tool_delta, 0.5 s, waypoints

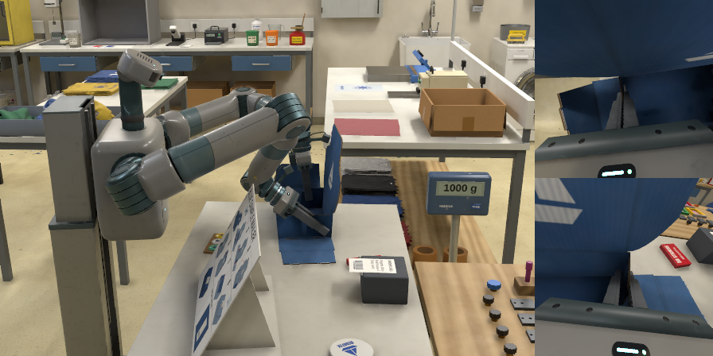R 157 788 1804, 80 58 -17, -18 -4 -98, 14. L 124 768 2036, 14 99 2, 2 1 -100, 2. Base. Camera 1617, -1 33 95, 100 2 0

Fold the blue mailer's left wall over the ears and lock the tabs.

R500500501500501500486 L498500501500505500498 B500500500
